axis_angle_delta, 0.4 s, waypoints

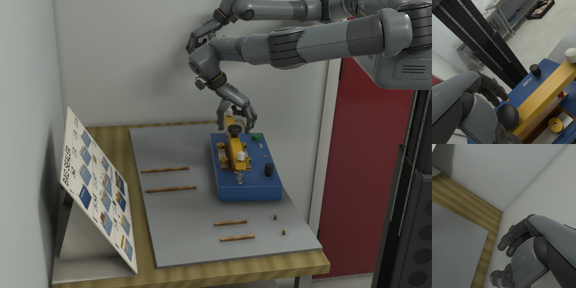R 560 -401 282, 0 0 -100, 100 -1 0, 34, tips 16 22 124, 26 72 125, 6 72 125, -13 40 67. L 464 -76 166, 0 0 -100, 99 -13 1, 62, tips 17 -7 124, 27 -86 125, 6 -86 125, -13 -41 67. Base. Camera 591 1430 840, -4 -90 -44, -100 3 3

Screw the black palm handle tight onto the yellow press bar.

right position: 0.0 0.0 0.0; gripper: 3.4; thumb: 0.0 0.0 0.0; index: 0.0 0.1 0.0; middle: 0.0 0.1 0.0; ring: 0.0 0.0 0.0
left position: -0.5 0.9 4.3; thumb: 0.0 0.0 0.0; index: 0.0 0.0 0.0; middle: 0.0 0.0 0.0; ring: 0.0 0.0 0.0
base: 0.0 0.0 0.0
